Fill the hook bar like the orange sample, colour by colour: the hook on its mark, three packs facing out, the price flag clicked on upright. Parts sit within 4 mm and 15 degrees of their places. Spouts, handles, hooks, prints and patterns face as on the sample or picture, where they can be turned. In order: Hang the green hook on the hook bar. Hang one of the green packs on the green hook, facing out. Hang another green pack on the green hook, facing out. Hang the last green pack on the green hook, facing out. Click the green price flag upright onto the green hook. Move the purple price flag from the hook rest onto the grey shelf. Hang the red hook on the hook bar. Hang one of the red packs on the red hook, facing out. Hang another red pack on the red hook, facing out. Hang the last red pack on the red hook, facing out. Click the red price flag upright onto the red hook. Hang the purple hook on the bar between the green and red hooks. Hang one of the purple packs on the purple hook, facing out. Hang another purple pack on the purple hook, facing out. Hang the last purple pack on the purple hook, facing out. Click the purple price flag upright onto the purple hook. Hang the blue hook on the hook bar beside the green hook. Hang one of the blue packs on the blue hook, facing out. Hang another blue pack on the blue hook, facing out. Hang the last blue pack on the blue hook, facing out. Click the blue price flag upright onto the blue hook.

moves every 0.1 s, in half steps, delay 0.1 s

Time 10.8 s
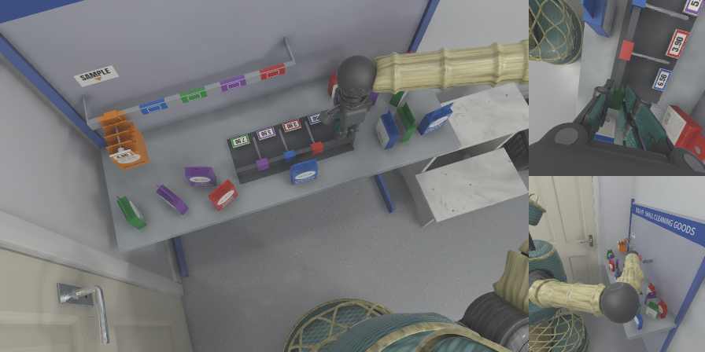C570 R539752373501600496478504597019e655671360

R429428502502576498500e434444496
R425432503502578498500e426444495
R422438505500580498500
R419440502500580498500
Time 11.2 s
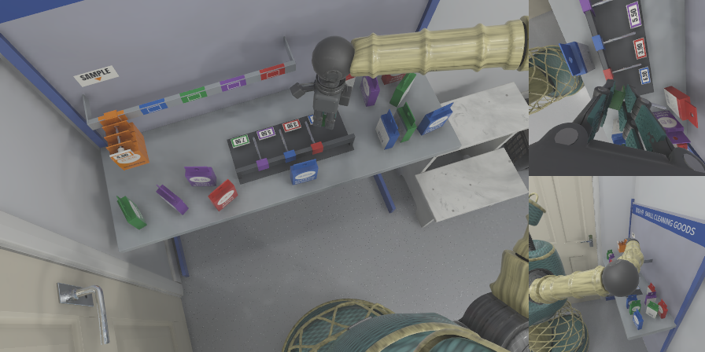C570 R524737374501600497532503595019e641659359

R417444502502580498500
R415448501504580499500
R415450503504580499500
R413452503502580498500
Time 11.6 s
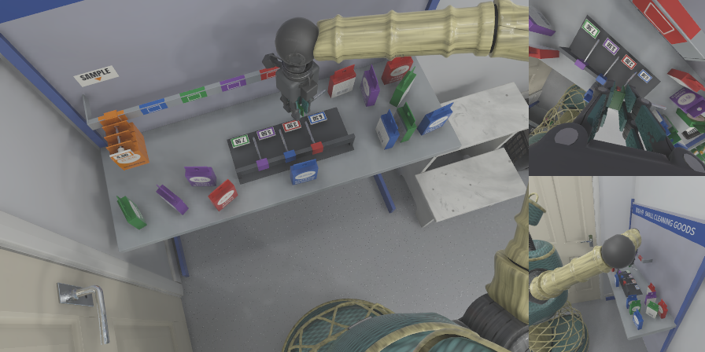C570 R506725375501600497581501559019e622645355

R409456503502580500500
R406460504502580500500
R408462504502580498500
R406464504504580499500
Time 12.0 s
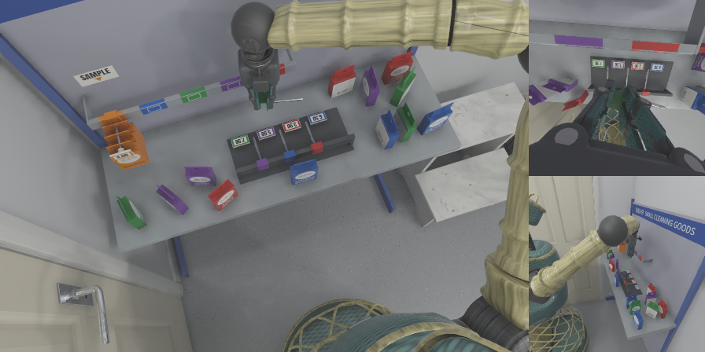C570 R486715376501600498600499501019e600635348

R406468506504582501500
R406472508504582501500
R409476511502580500500
R411486511502580500500e412518483
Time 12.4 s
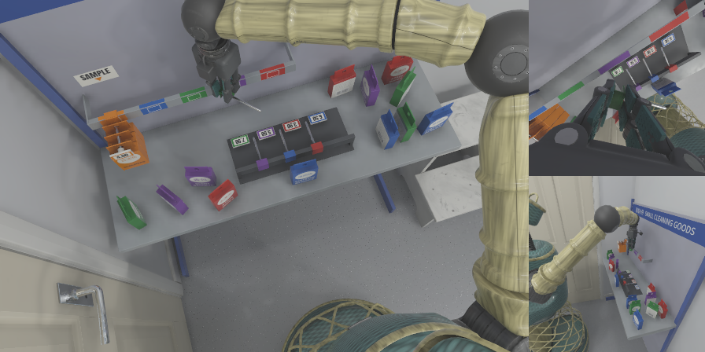C570 R465708377501600499582499443019e577630339

R418494510502576502500e422528492
R440502511502558502500e437520489
R460502508502540500500e455512487
R482500501502522500500
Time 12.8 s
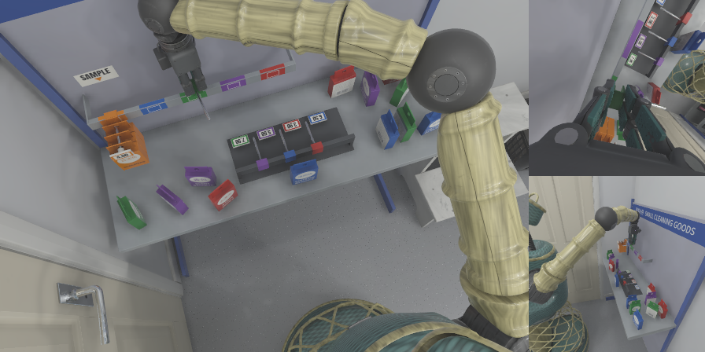C570 R448706380501600499541499409019e559634336

R496502501
hold
hold
hold
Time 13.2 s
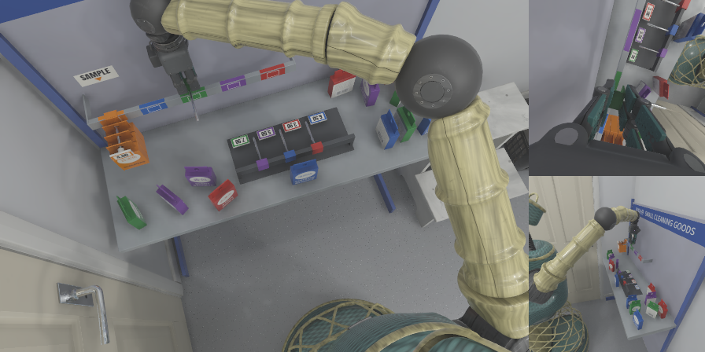C570 R445707380500600500532500405019e556635335

hold
R502504500
R502508502
R504510503
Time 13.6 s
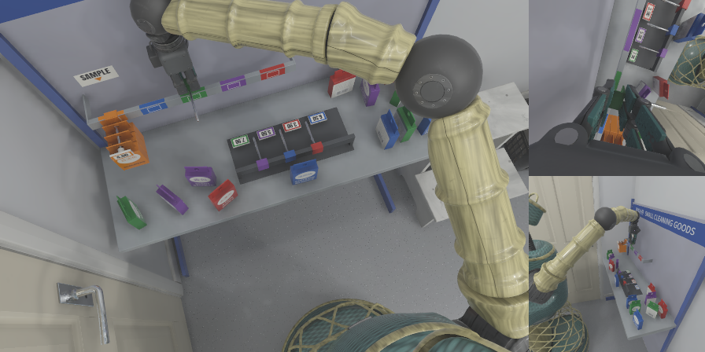C570 R445707380500600500532500405019e556635335

R504510503500502500500
R504508503
R502508502
R502510502
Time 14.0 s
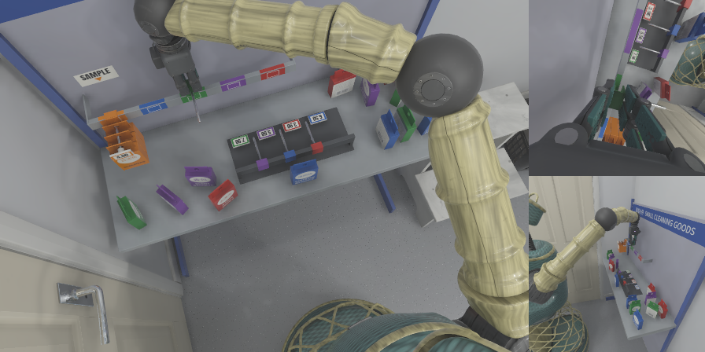C570 R446709381500600500531500405019e557635335

R500510502
R500506502
R497504504
R500508502
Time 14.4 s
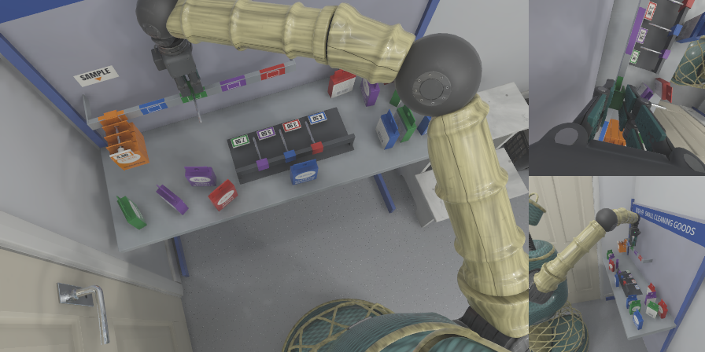C570 R446711382500600500531500405019e556636336

R500510500
R500510500
R500510500
R500512498
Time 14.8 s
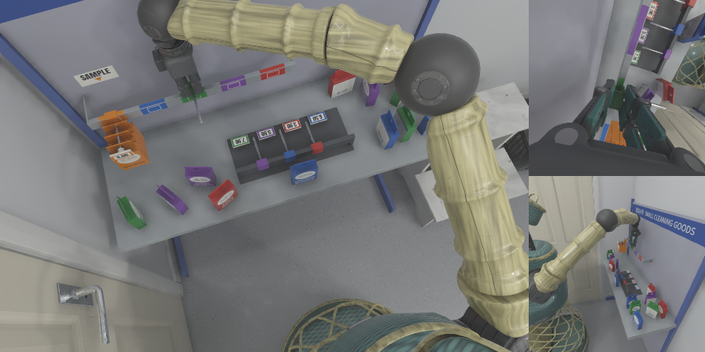C570 R446713382500600500531500405019e556637337

R500512498
R500510500
R500510500
R500512500
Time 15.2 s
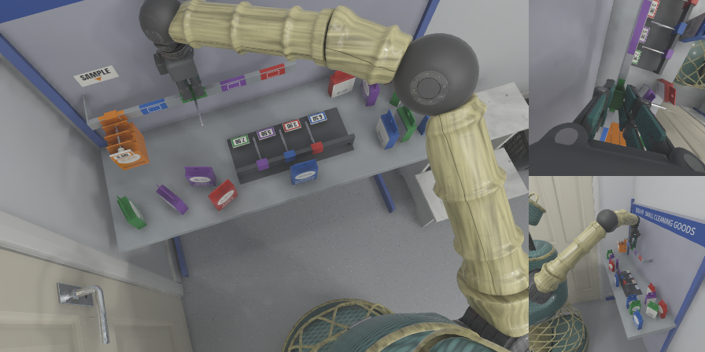C570 R446716382500600500531500405019e556637337

R500512498
R500510498
R500510500
R500510500
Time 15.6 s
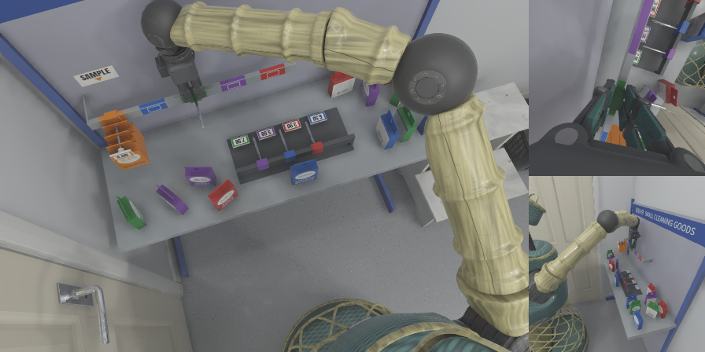C570 R446718382500600500531500405019e556638338

R500508500
hold
hold
R500502500500500500517
R500500498
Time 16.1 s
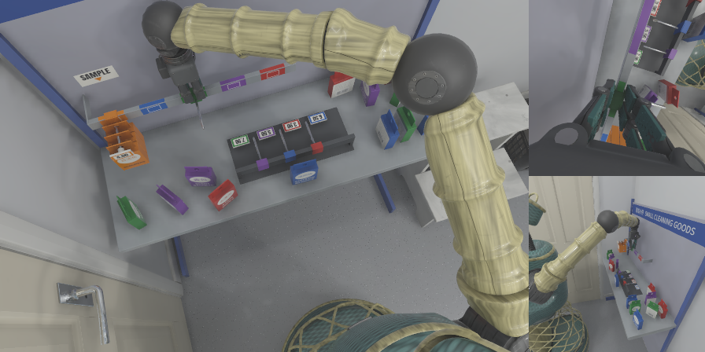C570 R446719382500600501531501405019e556638338

hold
hold
R500498500
hold
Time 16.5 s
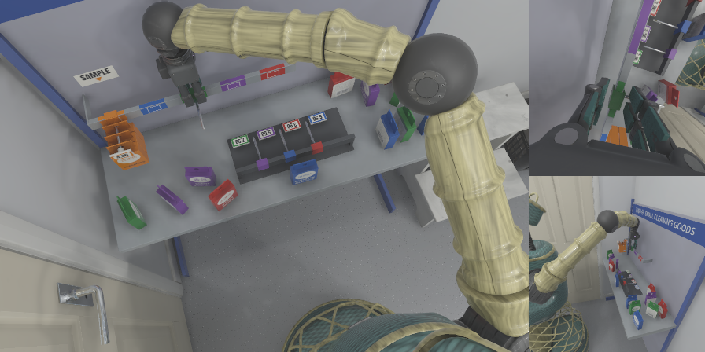C570 R446719382500600501531501405036e556638338

hold
hold
R500480500
R498462498500498500500
R496462485500488500500
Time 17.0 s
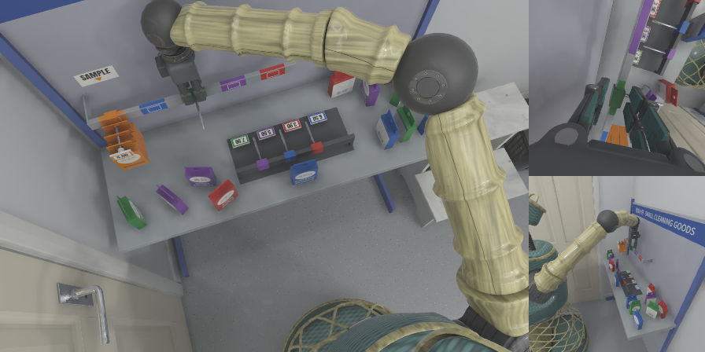C570 R446716382500600501531500405036e556638338

R492474471500476498500
R485480451500454498500
R478482434500434500500
R475486421500424500500
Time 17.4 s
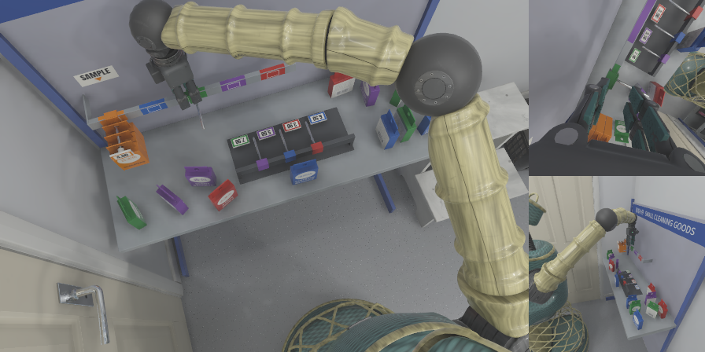C570 R443711374501600501555500417036e557636336

R474492419498418500500
R473500421498416500500
R473508421498416500540
R473514423500416500540
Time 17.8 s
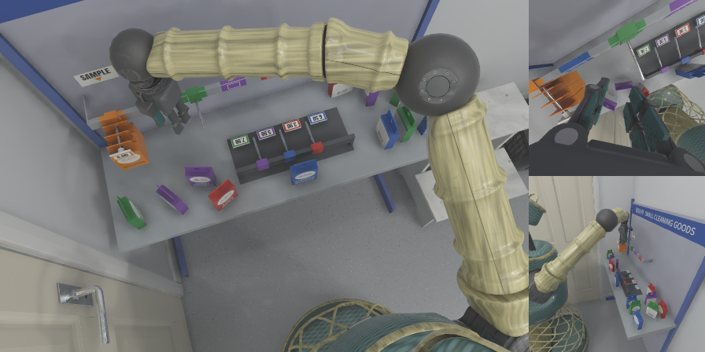C570 R438710356500600501594500465036e556637336

R472520427500414500540
R470528431498414500529
R468536432498416500500
R463542436500416500500
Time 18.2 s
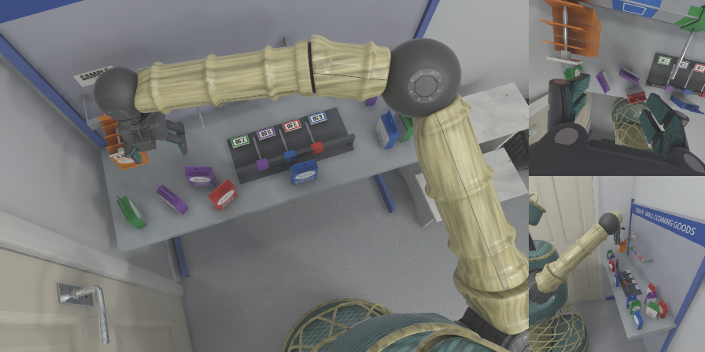C570 R431715340500600500596500529091e552642339

R461546439500416500500
R457550447498416500500
R454552455498416500500
R451550462500416500500
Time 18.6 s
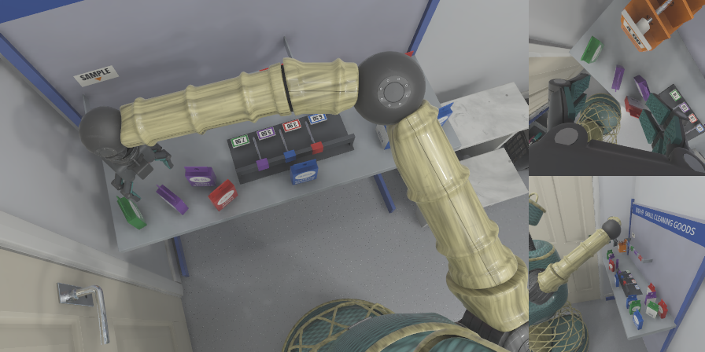C570 R422725328500600500558500581090e543652341

R448550468500414500500
R449548478500414500500e450556495
R451550487500414502500e452556495
R455548491500416502500
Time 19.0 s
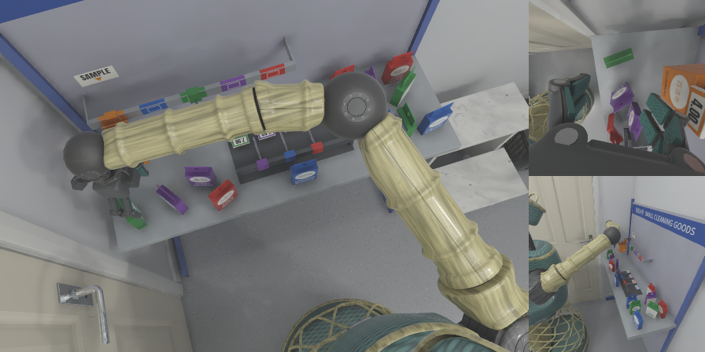C570 R411736322501600500497500600090e531665341

R460546496500422500500
R468536499500440500500
R480524501502458502500
R492510501502478502500
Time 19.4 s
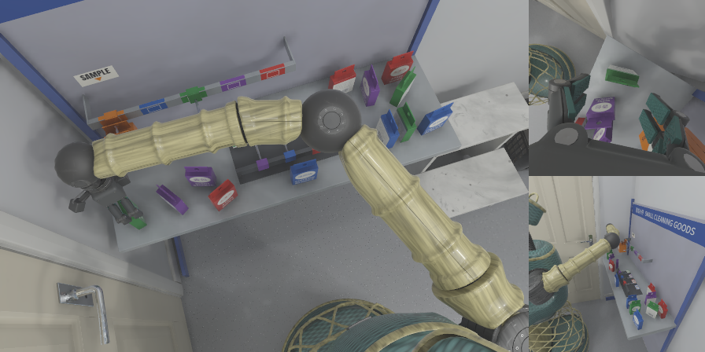C570 R403745321501600500447501585090e522677339

hold
R500500500
hold
hold
R502518502500504500500
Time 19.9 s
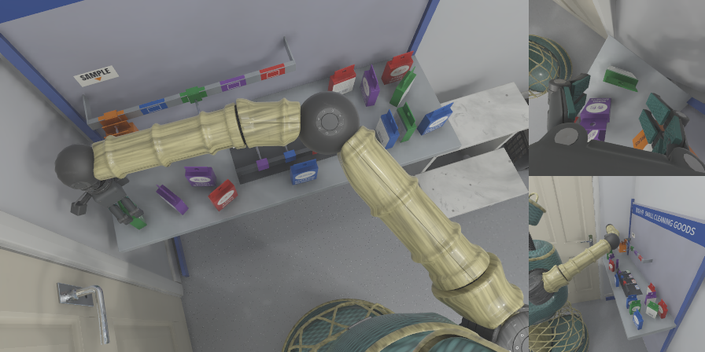C570 R402746321500600500442500581090e521678339

R501538504500508500500
R501550504
R502550502500502500500
R502548500
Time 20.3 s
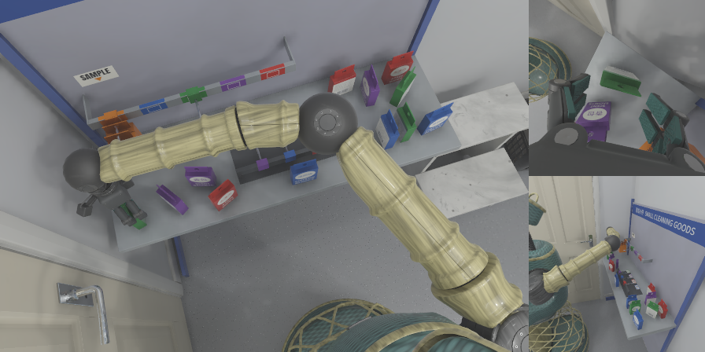C570 R403754322500600500445500583090e521681340

R500544500
R500528500
R500512500
hold
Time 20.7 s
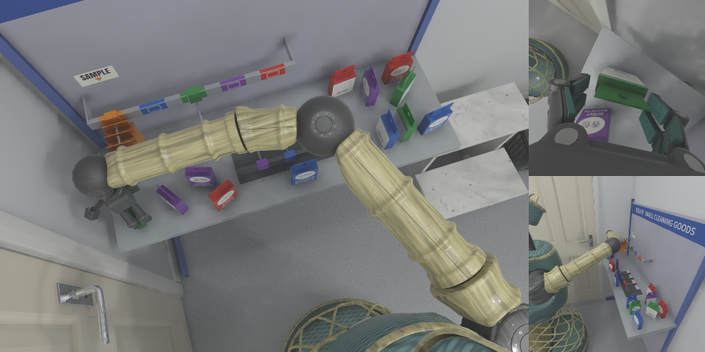C570 R403762322500600500445500584090e520686341

hold
R500500500500500500477
hold
hold
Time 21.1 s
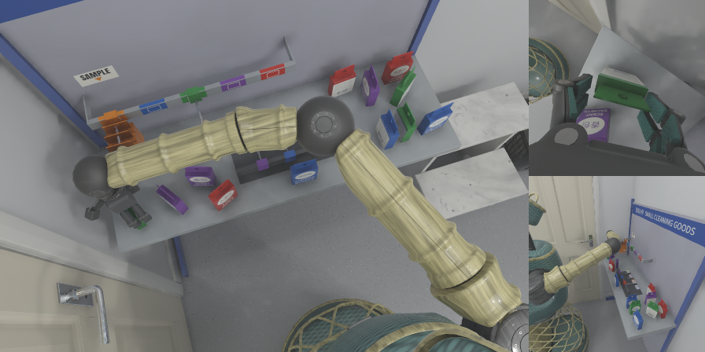C570 R403762322500600500445500584075e520686342

hold
hold
hold
R500476498500502500500
R504450499500504500500
